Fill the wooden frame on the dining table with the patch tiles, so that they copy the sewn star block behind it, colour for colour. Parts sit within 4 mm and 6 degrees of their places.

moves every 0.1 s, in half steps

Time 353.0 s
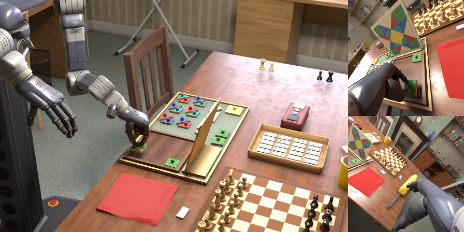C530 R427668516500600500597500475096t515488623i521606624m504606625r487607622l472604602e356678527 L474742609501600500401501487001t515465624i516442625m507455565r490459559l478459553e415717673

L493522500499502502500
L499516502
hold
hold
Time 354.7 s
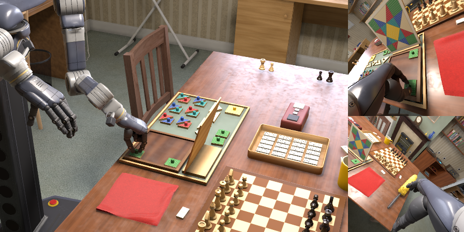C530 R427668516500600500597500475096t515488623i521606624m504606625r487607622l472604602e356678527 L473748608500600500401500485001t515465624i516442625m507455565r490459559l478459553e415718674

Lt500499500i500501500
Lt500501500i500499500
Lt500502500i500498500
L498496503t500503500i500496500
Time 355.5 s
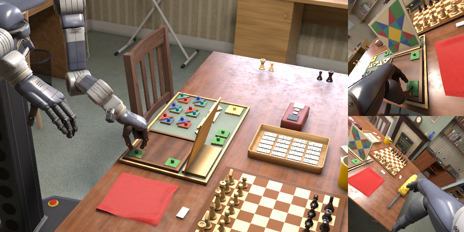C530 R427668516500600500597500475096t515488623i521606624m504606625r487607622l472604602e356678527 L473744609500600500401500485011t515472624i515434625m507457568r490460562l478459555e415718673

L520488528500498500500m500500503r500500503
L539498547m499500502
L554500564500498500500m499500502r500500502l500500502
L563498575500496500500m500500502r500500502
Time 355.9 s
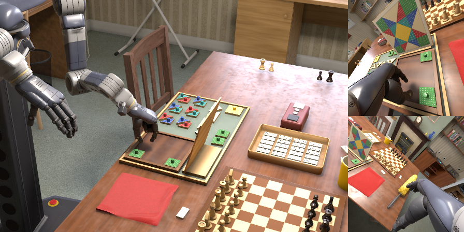C530 R427668516500600500597500475096t515488623i521606624m504606625r487607622l472604602e356678527 L481743618500600500401500484012t515472624i515433626m506457571r490460564l478461558e415718677

L567498580m500500502l501500501
L571498582m500500502
L571500582500498500500m500499502r500500501
L571498582499496497500
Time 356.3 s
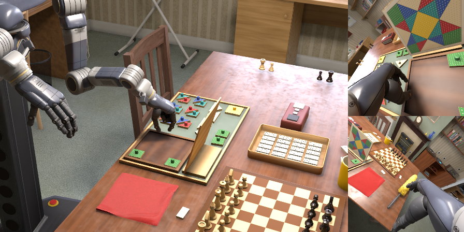C530 R427668516500600500597500475096t515488623i521606624m504606625r487607622l472604602e356678527 L497743635499600500402499482012t515472624i515433626m506457573r490460565l479461559e416719680

L569498581499496497500
L568500583500496500500
L571500582500496500500e521494483
L571498582
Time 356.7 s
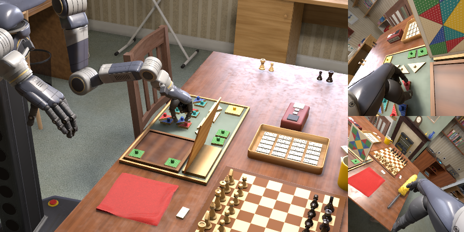C530 R427668516500600500597500475096t515488623i521606624m504606625r487607622l472604602e356678527 L512743653499600500402499479013t515472624i515433626m507456574r490460566l479461559e419718679

L569498581501498498500
L569500584501496498500
L571500582
L571498582499496497500
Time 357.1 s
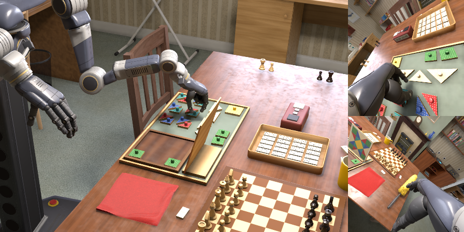C530 R427668516500600500597500475096t515488623i521606624m504606625r487607622l472604602e356678527 L530743673500600500403500477013t515472624i515433626m507456574r490460566l479461559e429716676

L569498584
L569498581500498500500
L565500579500496500500
L555508565
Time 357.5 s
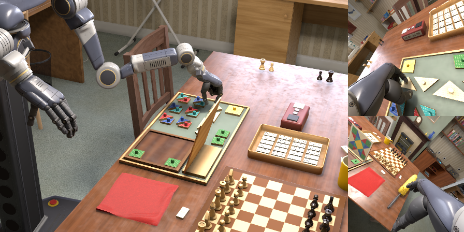C530 R427668516500600500597500475096t515488623i521606624m504606625r487607622l472604602e356678527 L545744691499600500403499474013t515472624i515433626m507456574r490460566l479461559e443710676

L542514549
L521510526
L504502508
hold
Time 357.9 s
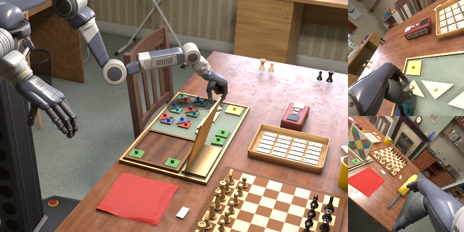C530 R427668516500600500597500475096t515488623i521606624m504606625r487607622l472604602e356678528 L549745695500600500403500474013t515472624i515433626m507456574r490460566l479461559e448707678

hold
hold
L499500502
L499502502
hold
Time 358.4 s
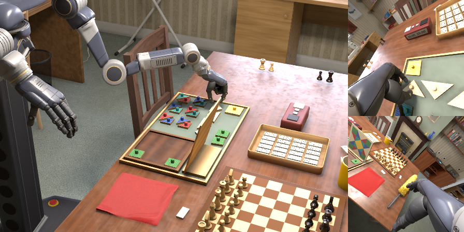C530 R427668516500600500597500475096t515488623i521606624m504606625r487607622l472604602e356678527 L549746695500600500403500474013t515472624i515433626m507456574r490460566l479461559e448708678

hold
hold
L500510500t500495500i500506500
L500520500
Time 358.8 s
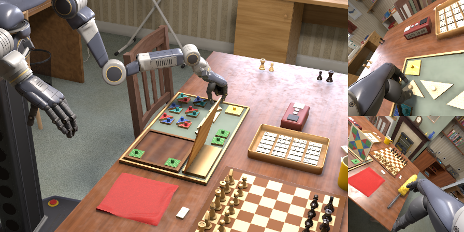C530 R427668516500600500597500475096t515488623i521606624m504606625r487607622l472604602e356678527 L549747695500600500403500474009t515470624i515436626m507456574r490460566l479461559e448708678

L500520500t500495500i501506500
L499514502t500495500i501506500
L499508502t500496500i501506500
Lt500496500i501506500
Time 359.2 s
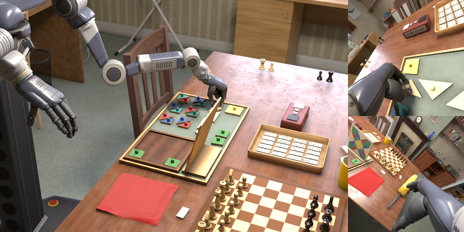C530 R427668516500600500597500475096t515488623i521606624m504606625r487607622l472604602e356678527 L549750695500600500403500474002t515466625i516442626m507456574r490460566l479461559e447708678

Lt500498499i500504499
Lt501493498i501507497m500500498r500500498l500500498
Lm500500497r500500497
Lt500491498i501508498m500500497l500500497
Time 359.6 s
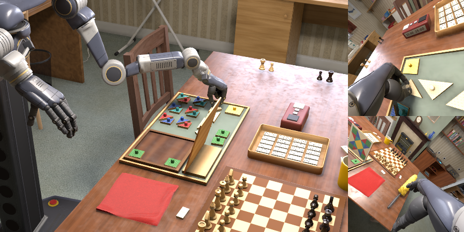C530 R427668516500600500597500475096t515488623i521606624m504606625r487607622l472604602e356678527 L549750695500600500403500474001t515466625i516443626m507456573r491460564l479461558e447708678

L499496502m500500497r500500497
L499486502i501508498m500500497r500500497l500500498
L499472502t501492498m500500497l500499498
L494464494500510500500m500500497r499500497l500499498
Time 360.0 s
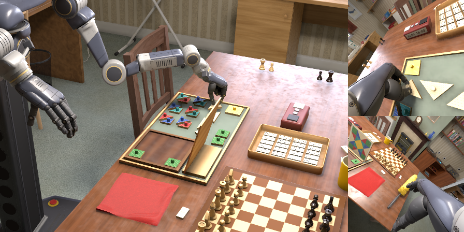C530 R427668516500600500597500475096t515488623i521606624m504606625r487607622l472604602e356678527 L549747695500600500403500474001t514465625i516443626m507456569r491460561l479460555e448708678

L485464486500520500500
L474470474500528500500m500500497r500499498l500499498
L466480461500534500500
L461490453500536500500
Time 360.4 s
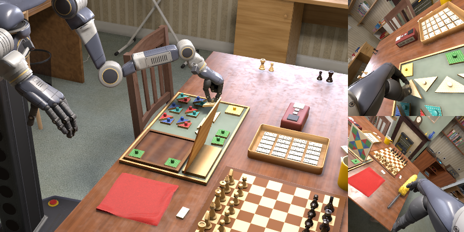C530 R427668516500600500597500475096t515488623i521606624m504606625r487607622l472604602e356678527 L544741687500600501400500498001t515465625i516443626m507456565r490459559l478459553e444710678

L459496449498536499500
L456500447497536501500
L455500449499536502500
L456498450500536500500
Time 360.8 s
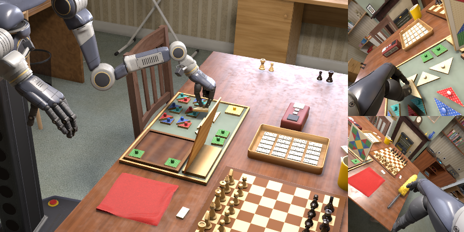C530 R427668516500600500597500475096t515488623i521606624m504606625r487607622l472604602e356678527 L535741677500600500402500522001t515465625i516443626m507456565r491459559l478459553e437713679

L457498448500536500500
L457500448499536502500
L457500448499536502500e483506496
L457500448499536502500
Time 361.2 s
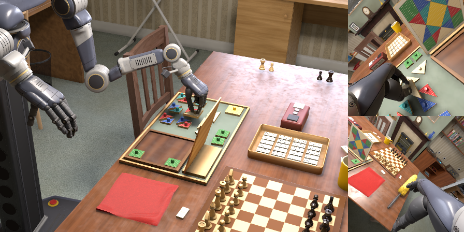C530 R427668516500600500597500475096t515488623i521606624m504606625r487607622l472604602e356678527 L525740663500600500414500550001t515465625i516443626m507456565r491459559l478459553e432715679

L456500450497536501500
L456500450498536499500
L457498448500536500500
L457500448499536502500
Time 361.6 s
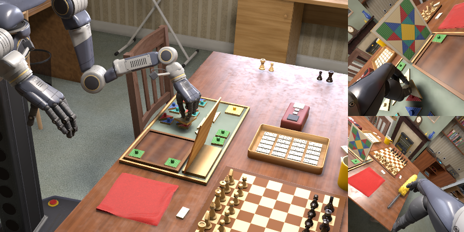C530 R427668516500600500597500475096t515488623i521606624m504606625r487607622l472604602e356678527 L516740651500600500431500572001t515465625i516443626m507456565r491459559l478459553e429716680

L457500448499536502500
L457500448500536500500
L456498450500536500500
L460498452499536502500
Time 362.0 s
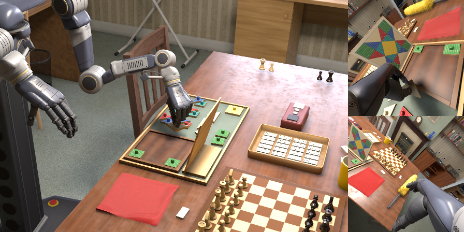C530 R427668516500600500597500475096t515488623i521606624m504606625r487607622l472604602e356678527 L507741640500600500453500588001t515465625i516443626m507456565r491459559l478459553e428717680

L465500458499536502500
L473504468500532500500
L482510481498524499500
L490518493497514501500
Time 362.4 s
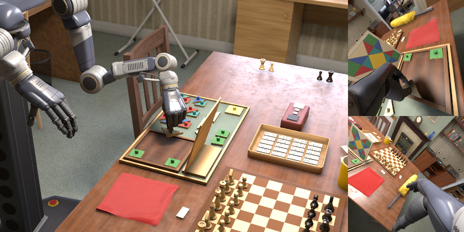C530 R427668516500600500597500475096t515488623i521606624m504606625r487607622l472604602e356678527 L502742633500600500473500596001t515465625i516443626m507456565r491459559l478459553e429716679

L497524501499504502500
L499516502
hold
L499498502t502492498r499499499
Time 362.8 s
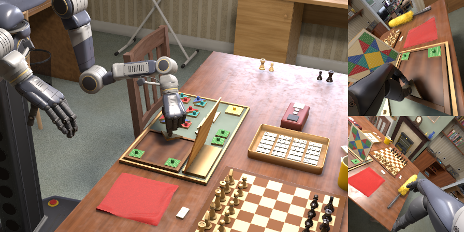C530 R427668516500600500597500475096t515488623i521606624m504606625r487607622l472604602e356678527 L502745633499600500474500597001t515465625i516443626m507456565r491459558l478459553e428716679

hold
hold
hold
hold
L501496503
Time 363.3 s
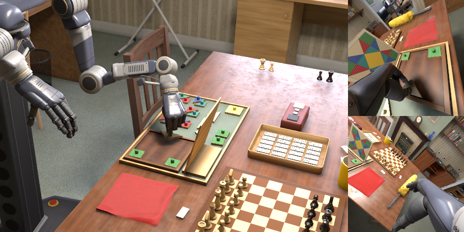C530 R427668516500600500597500475096t515488623i521606624m504606625r487607622l472604602e356678527 L502745633499600500474500596001t515465625i516443626m507456565r490458558l478459553e428716679

hold
hold
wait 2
L496502502500502500500
L496504502
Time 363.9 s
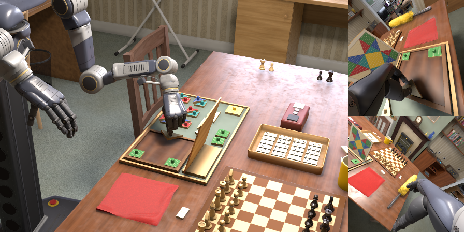C530 R427668516500600500597500475096t515488623i521606624m504606625r487607622l472604602e356678527 L502745633500600500474500597001t515465625i516443626m507456565r490458558l478459553e428716679

L499508502
L499510502
L498510503
L499508504
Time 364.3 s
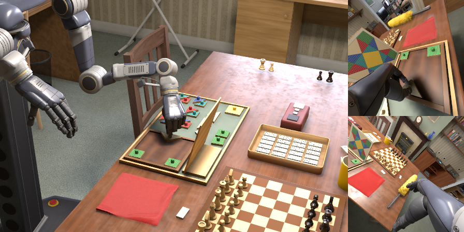C530 R427668516500600500597500475096t515488623i521606624m504606625r487607622l472604602e356678527 L502747633499600500474500597001t515465625i516443626m507456565r490458558l478459553e428717679

L499506504
hold
hold
hold
L499500502t501495499i501505499
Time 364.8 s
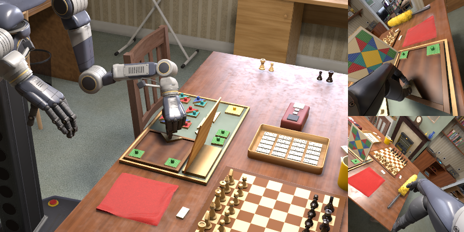C530 R427668516500600500597500475096t515488623i521606624m504606625r487607622l472604602e356678527 L502748634499600500475500597001t515465625i516443626m507456565r490458558l478459553e428717680

Lt500499500i500501500
Lt500501500i500499500
L499498502t500502500i500497500
Lt500504500i499496500
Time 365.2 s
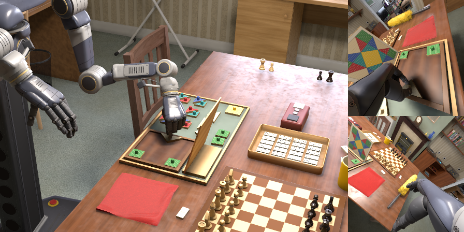C530 R427668516500600500597500475096t515488623i521606624m504606625r487607622l472604602e356678527 L502748634499600500475500597004t515467625i516441626m507456565r490458558l478459553e428717680

L501494503t500506499i499493499m500500501r500500501l500500501
L499482502t500506499i499493499m500501505r500501504l500500502
L499470504l501502505
L507476512500492500500t500501500m500500504r500500504
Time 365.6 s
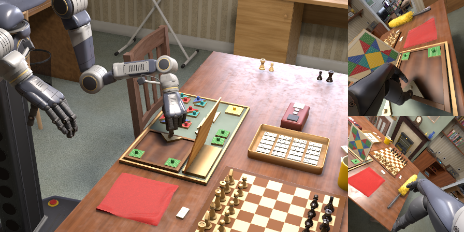C530 R427668516500600500597500475096t515488623i521606624m504606625r487607622l472604602e356678527 L502744634500600500474500597013t515473624i515434625m507457570r490459561l479460556e429716679

L521488523500482500500m499499504r500499503
L536498540500474500500m500500502r500500502l500500502
L552498556501468498500m500500502r500500502l500500502
L562498567501466498500i500501500m500500502
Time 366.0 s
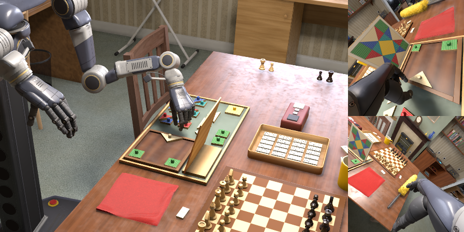C530 R427668516500600500597500475096t515488623i521606624m504606625r487607622l472604602e356678527 L510743642500600500457500590013t515473624i515433625m507457572r490459564l479461559e430716680

L565500572500468500500r500500501
L568500571500468500500r500501501
L567498570501468498500e533486493
L567498573501468498500r500501501
